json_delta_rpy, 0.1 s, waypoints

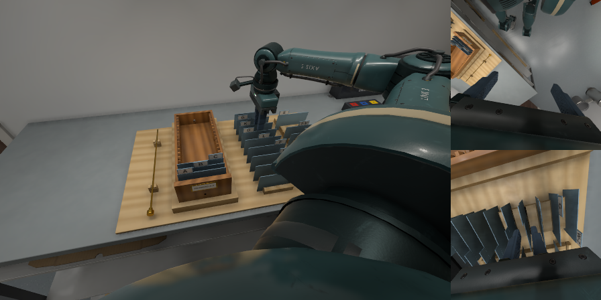R 363 -510 114, 0 0 -100, 82 -57 0, 22. L 310 167 513, 0 0 -100, 0 100 0, 110. Base. Head -46 44. Camera 86 -59 497, 49 -52 -70, -72 -69 0

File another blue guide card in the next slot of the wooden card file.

{"right": {"position": {"x": 2.0, "y": -0.8, "z": -32.1}, "rotation": {"roll": 0.5, "pitch": 0.0, "yaw": 0.1}, "grip": 0.00}, "left": {"position": {"x": 0.3, "y": -0.3, "z": 0.0}}, "base": {"forward": -0.1, "left": 0.1, "turn_left": 0.0}, "head": {"pan": 0.5, "tilt": -0.1}}
